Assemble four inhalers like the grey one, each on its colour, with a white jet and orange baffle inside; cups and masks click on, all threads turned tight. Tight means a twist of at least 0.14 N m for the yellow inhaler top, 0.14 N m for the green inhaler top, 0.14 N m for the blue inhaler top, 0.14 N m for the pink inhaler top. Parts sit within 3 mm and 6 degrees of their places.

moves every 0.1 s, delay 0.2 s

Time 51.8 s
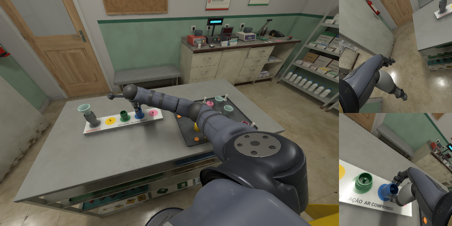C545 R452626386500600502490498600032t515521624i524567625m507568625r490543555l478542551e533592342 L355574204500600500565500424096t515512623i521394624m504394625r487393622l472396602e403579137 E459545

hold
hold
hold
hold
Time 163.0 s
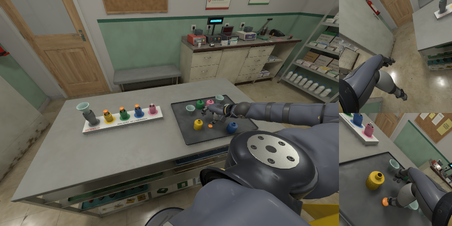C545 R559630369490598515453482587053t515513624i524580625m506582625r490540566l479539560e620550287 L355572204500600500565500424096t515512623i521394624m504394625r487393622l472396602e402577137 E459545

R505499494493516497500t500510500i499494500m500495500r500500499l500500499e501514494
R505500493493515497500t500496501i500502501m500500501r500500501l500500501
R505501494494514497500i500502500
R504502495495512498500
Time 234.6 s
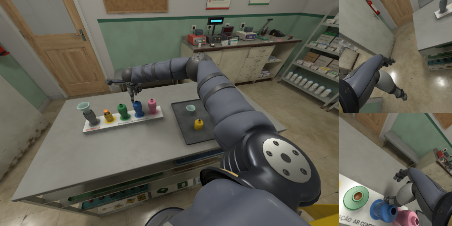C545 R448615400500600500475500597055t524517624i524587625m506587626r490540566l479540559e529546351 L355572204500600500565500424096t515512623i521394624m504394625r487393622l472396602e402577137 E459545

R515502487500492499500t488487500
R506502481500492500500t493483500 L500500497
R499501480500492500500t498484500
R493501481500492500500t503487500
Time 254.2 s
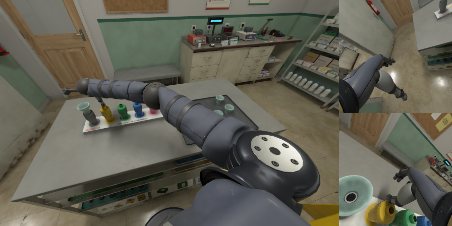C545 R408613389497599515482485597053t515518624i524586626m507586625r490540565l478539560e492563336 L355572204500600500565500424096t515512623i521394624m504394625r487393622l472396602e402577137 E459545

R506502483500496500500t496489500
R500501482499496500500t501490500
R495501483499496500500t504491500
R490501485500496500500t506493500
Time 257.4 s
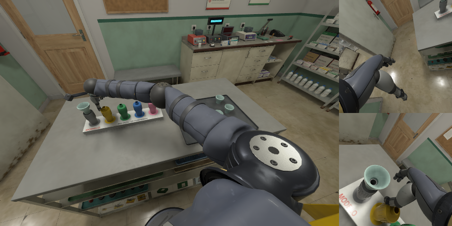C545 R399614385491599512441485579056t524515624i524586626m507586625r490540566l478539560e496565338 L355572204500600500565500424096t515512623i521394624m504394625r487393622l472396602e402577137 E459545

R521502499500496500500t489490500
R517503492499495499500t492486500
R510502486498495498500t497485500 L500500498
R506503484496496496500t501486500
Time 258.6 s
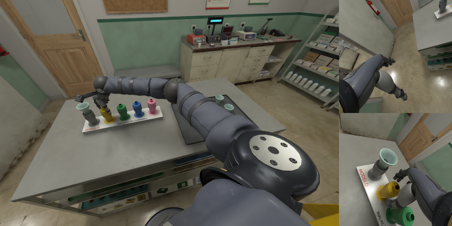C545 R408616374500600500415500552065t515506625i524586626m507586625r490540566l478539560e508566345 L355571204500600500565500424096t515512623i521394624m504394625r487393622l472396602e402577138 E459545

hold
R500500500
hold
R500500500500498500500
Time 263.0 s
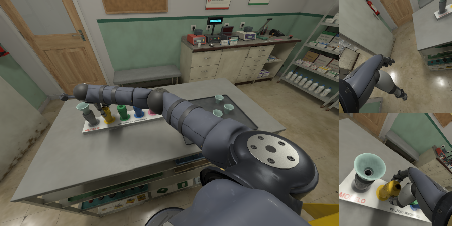C545 R410616374500600501487499599049t510515624i527577626m507580626r490541558l479541552e493569336 L355571204500600500565500424096t515512623i521394624m504394625r487393622l472396602e402578137 E459545

R540477506499499500500t504483500i497520499m500516499r500499506l500499505
R550483509i497512499m500511499
R553488510499498500500t502495500i498503500l500500502
R554493509r500500502l500500502e555497518
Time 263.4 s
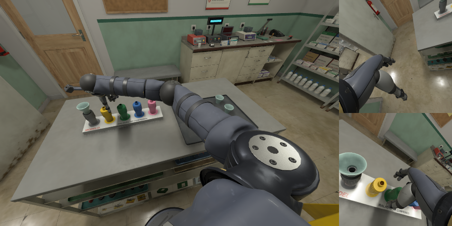C545 R424607377500600500487500599083t513498624i525597625m507596625r490540563l478539556e509566345 L355571204500600500565500424096t515512623i521394624m504394625r487393622l472396602e401577137 E459545

R554496508t501500500r500500502
R554498508500499499500
R554500509l501500502
R554501509500499500500
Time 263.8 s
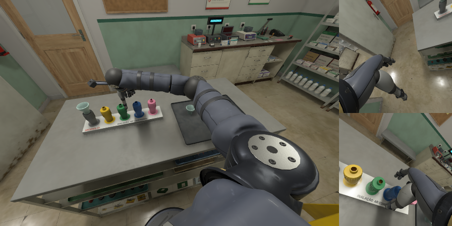C545 R450605381500600501485499599085t515497624i524597625m507597625r490540565l478539558e532566351 L355571204500600500565500424096t515512623i521394624m504394625r487393622l472396602e401577137 E459545

R553502509499499500500
R553504508
R553504509500499499500e551493491
R553505509500498500500
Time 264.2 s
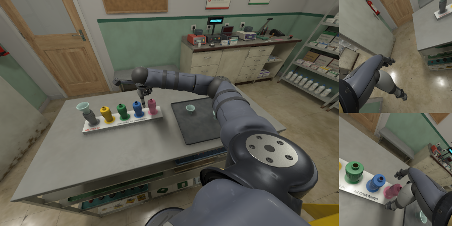C545 R470606384500600500484500599085t515497624i524597625m507597625r490540566l479539560e555566349 L355571204500600500565500424096t515512623i521394624m504394625r487393622l472396602e401577137 E459545

R553506508
R554508508
R553508509500499500500
R553510509
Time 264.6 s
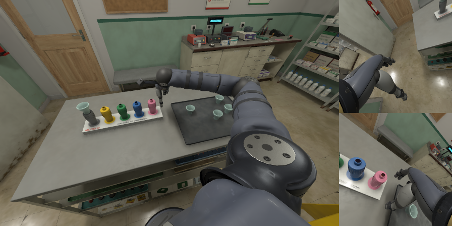C545 R493609387499600500482500598085t515497624i524597625m507597625r490540566l479539560e577563343 L355571204500600500565500424096t515512623i521394624m504394625r487393622l472396602e401577137 E459545

R552511509500499499500
R552513508
R551514508500499500500
R548517508
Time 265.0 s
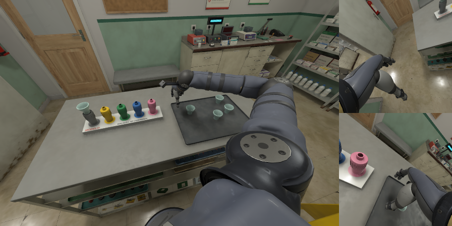C545 R518614391500600500480500598085t515497624i524597625m507597625r490540566l479539560e594558332 L355571204500600500565500424096t515512623i521394624m504394625r487393622l472396602e401577137 E459545

R543519507
R530519505
R517517503
R507511502500499500500
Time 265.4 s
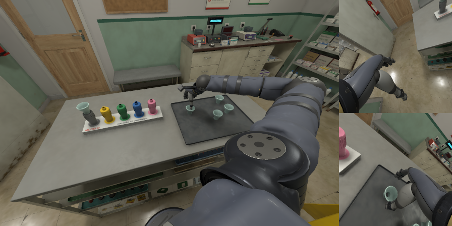C545 R534622394500600500480500598085t515497624i524597625m507597625r490540566l479539560e602553324 L355571204500600500565500424096t515512623i521394624m504394625r487393622l472396602e401578137 E459545

hold
hold
hold
hold
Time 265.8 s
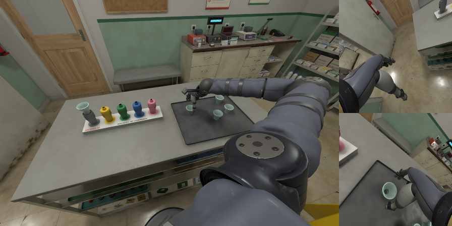C545 R535624394500600500479500598085t515497624i524597625m507597625r490540566l479539560e602553323 L355571204500600500565500424096t515512623i521394624m504394625r487393622l472396602e401577137 E459545

hold
R500500500
R500502500t500506500i500495500m499495500
R501506500 L500500500
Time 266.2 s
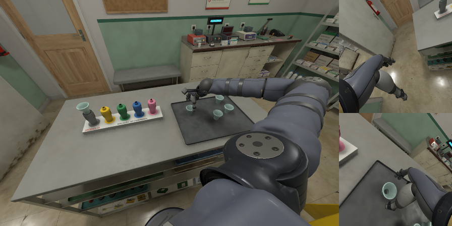C545 R535624394500600500479500598085t515497624i524597625m507597625r490540566l479539560e602553323 L355571204500600500565500424096t515512623i521394624m504394625r487393622l472396602e401577137 E459545

R501511500m500495500
R501512500t500505500i500495500m500495500
R500511500t500505500i500495500m500495500
R500508500t500505500i500495500m500495500
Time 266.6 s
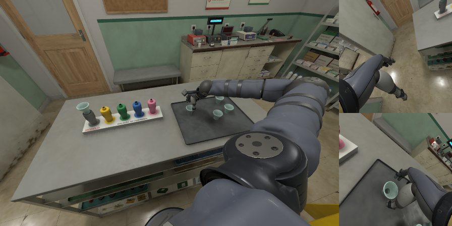C545 R535628394500600500479500598071t515504624i524590625m506590625r490540566l479539560e602553324 L355571204500600500565500424096t515512623i521394624m504394625r487393622l472396602e401577137 E459545

R500506500t500505500i500495500m500495500
Rt500505500i500495500m500495500
Rt500504500i500495500m500495500
Rt500504500i500495500m500495500
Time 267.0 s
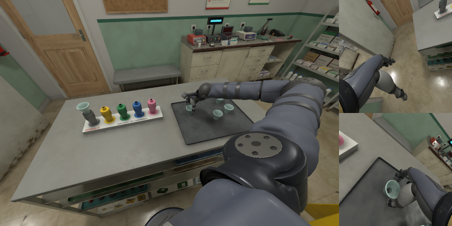C545 R535631394500600500479500598061t515509624i524585625m506585625r490540566l479539560e601554324 L355571204500600500565500424096t515512623i521394624m504394625r487393622l472396602e401577137 E459545

Rt500504500i500495500m500495500
Rt500504500i500495500m500495500
Rt500499500i500499500m501500500
Rt500505500i500499500m500499500l500500499
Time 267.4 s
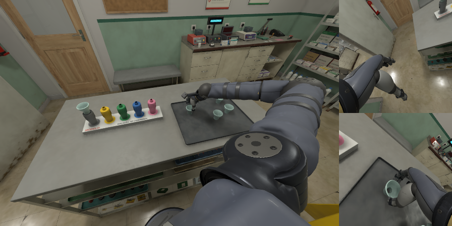C545 R535631394500600500479500598053t515512624i524580626m506580625r490540566l479539560e601554324 L355571204500600500565500424096t515512623i521394624m504394625r487393622l472396602e401577137 E459545

Rt500507500i500499500r500500497l500500497
R498496499i500498500m500498500
R493484499i500496500m500497500r500500497
R484471497t501505499m500496499r500500497l501501497
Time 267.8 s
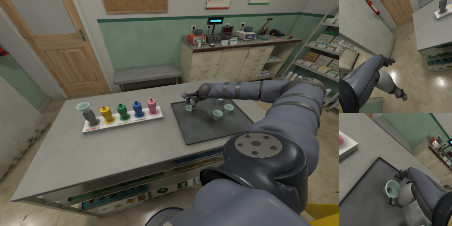C545 R535630394500600500479500598053t515513625i524581626m506581625r490540564l479539558e601554324 L355571204500600500565500424096t515512623i521394624m504394625r487393622l472396602e401577137 E459545

R471465495
R460465493r500501498
R454469493t501506500r500501498l500501498
R451472493e472511525
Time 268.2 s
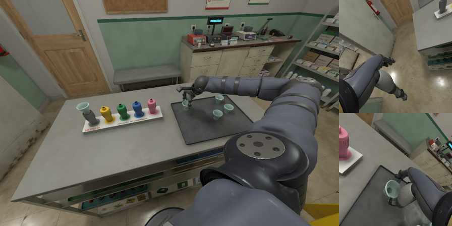C545 R524617393499600500479500598052t515512624i524580626m506579625r490540561l479540555e598555328 L355571204500600500565500424096t515512623i521394624m504394625r487393622l472396602e401577137 E459545

R449475493500499500500e467510526
R448477492e463509526
R448480491e457507526
R447481492500499500500e455505524
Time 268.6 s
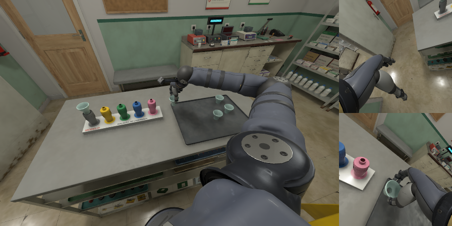C545 R499604389500600500478500598052t515512624i524580626m506579625r490541559l479541553e585560338 L355571204500600500565500424096t515512623i521394624m504394625r487393622l472396602e401578137 E459545

R446482492e451502522
R446483491e449501519
R446484491500499500500
R446486491
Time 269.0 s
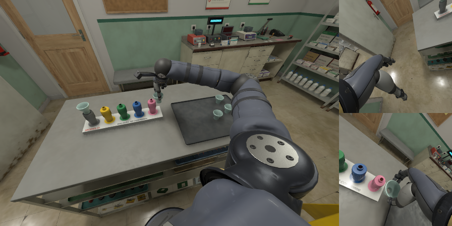C545 R479598386500600500477500597052t515512624i524580626m506579625r490541559l479541553e564561348 L355571204500600500565500424096t515512623i521394624m504394625r487393622l472396602e401577137 E459545

R446487491
R445488491
R445490491500499500500
R445492491
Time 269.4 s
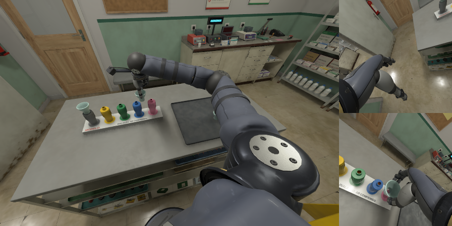C545 R453591381500600500476500597052t515512624i524580626m506579625r490541559l479541553e541561352 L355571204500600500565500424096t515512623i521394624m504394625r487393622l472396602e401577137 E459545

R445494491e448490493
R444496491e447491488
R444498491501499501500e446494485
R446504491e449497481 Le500499499
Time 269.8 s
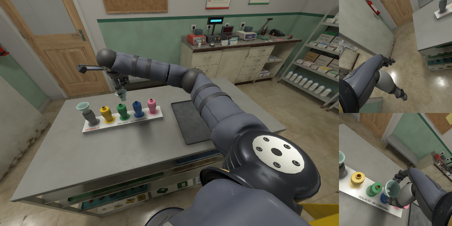C545 R432590378500600500476501597052t515512624i524580626m506579625r490541559l479541553e517558349 L355572204500600500565500424096t515512623i521394624m504394625r487393622l472396602e402578137 E459545

R452512493e454501479
R460516494
R477519497
R491515499
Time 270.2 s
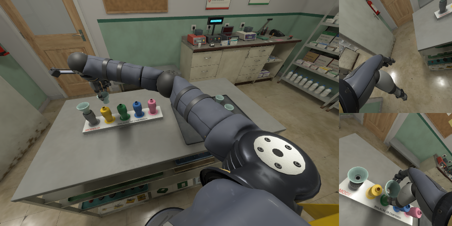C545 R411593375500600500475500597052t515512624i524580626m506579625r490541559l479541553e497557340 L355572204500600500565500424096t515512623i521394624m504394625r487393622l472396602e402577137 E459545

R499510501
R500505500
hold
R500500500500499500500
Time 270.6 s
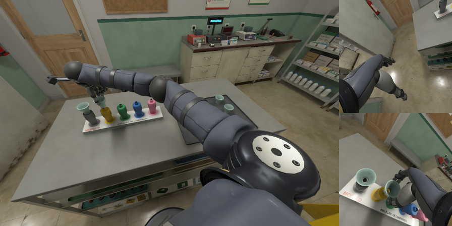C545 R408598375500600500475500597052t515512624i524580626m506579625r490541559l479541553e495559338 L355571204500600500565500424096t515512623i521394624m504394625r487393622l472396602e401577137 E459545

R500500500
hold
hold
hold
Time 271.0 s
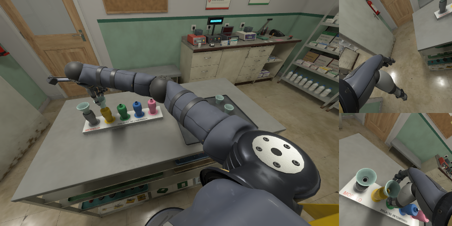C545 R408598375500600500474500597052t515512624i524580626m506579625r490541559l479541553e495560338 L355572204500600500565500424096t515512623i521394624m504394625r487393622l472396602e402577137 E459545

R500501499
R500503498499500501500
R501505499
R501506500
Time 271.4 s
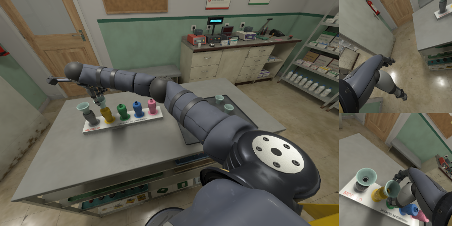C545 R408599374499600500474500597052t515512624i524580626m506579625r490541559l479541553e495560339 L355572204500600500565500424096t515512623i521394624m504394625r487393622l472396602e402577137 E459545

R501506500
R500506500
R500506500
R500506500
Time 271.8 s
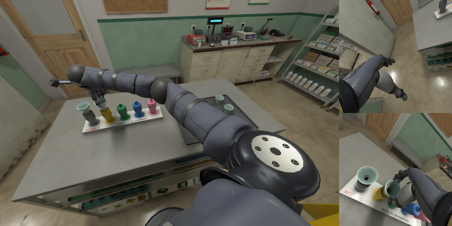C545 R408601374499600499474500597052t515512624i524580626m506579625r490541559l479541553e496562339 L355572204500600500565500424096t515512623i521394624m504394625r487393622l472396602e402577137 E459545

R500505500
hold
R500502500
R500502500t500507499i499497499m500498500r500501500
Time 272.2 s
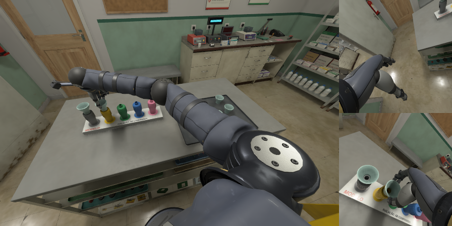C545 R408603374499600499474500597052t515512624i524579626m506579625r490541559l479541553e495562339 L355571204500600500565500424096t515512623i521394624m504394625r487393622l472396602e401577137 E459545

hold
hold
Rt500503500i500498500m500499500
R500500500t500500501i500500501m500499500r500499500
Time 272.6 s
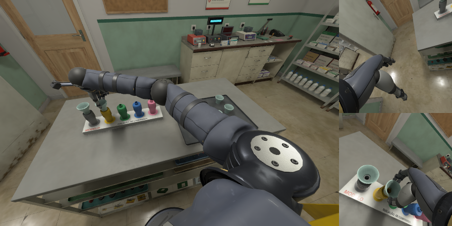C545 R408603374499600499474500597052t515513624i524580625m506580625r490541559l479541553e496563339 L355572204500600500565500424096t515512623i521394624m504394625r487393622l472396602e402577137 E459545

Rt500498501i500501501m500501500
R500498500t500497500i500503500m500503500
R501493498500500499500t500496500i500504500m500504500
R501488495501500499500t500492500i500509500m500508500r500500502l500500502
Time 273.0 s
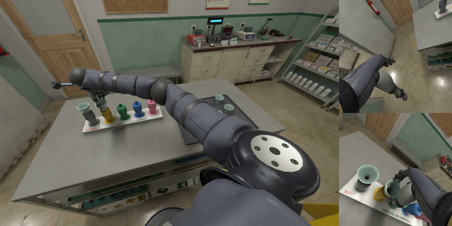C545 R408603374499600499474501597056t515510625i524582626m506581625r491540559l479541553e496562338 L355572204500600500565500424096t515512623i521394624m504394625r487393622l472396602e402577137 E459545

R503487486t500490500i500511500m500511500l500500503
R506490479r500499503
R507497476r500499503e508499505
R507505478l500500502
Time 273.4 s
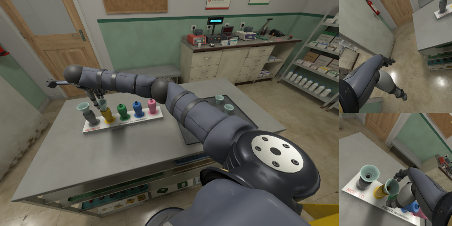C545 R410598368500600500474500597077t515501625i524593626m506592625r491540562l479541556e497561340 L355572204500600500565500424096t515512623i521394624m504394625r487393622l472396602e402577137 E459545

R504512487r500500502
R501518496r500500502
R500520500r499501502l500498502
R500519500
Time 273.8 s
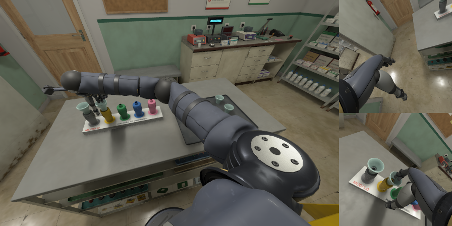C545 R411602363500600500474500597078t515500625i524593626m506593625r491539564l478541558e499563341 L355571204500600500565500424096t515512623i521394624m504394625r487393622l472396602e401577137 E459545

R501517500
R501517500r500500501
R501520500
R500524501
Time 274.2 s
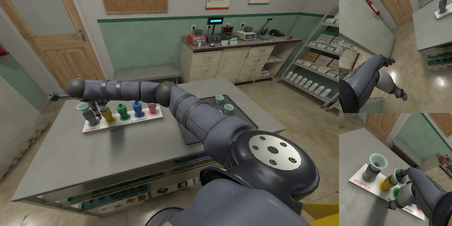C545 R411608363499600502474498597079t515500625i522593626m507594624r490540566l478539559e499567341 L355571204500600500565500424096t515512623i521394624m504394625r487393622l472396602e401577138 E459545

R500525502i502500500m498499502
R500522503
R500521502
R500519502i504501500m496500503
